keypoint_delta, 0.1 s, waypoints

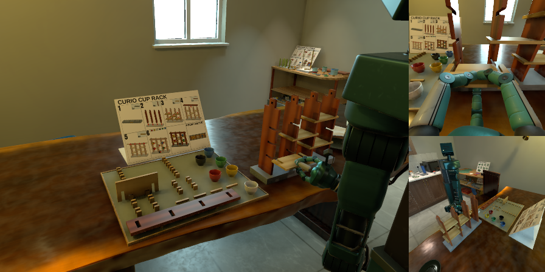R 363 496 917, -45 4 89, 79 49 38, 2, tips 0 -6 148, 6 3 148, -13 8 152. Base. Camera 605, 1 39 92, 100 -2 0

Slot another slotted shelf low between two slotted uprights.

R497501505482489492519511509t500520487i473484475m535480470 B501500499
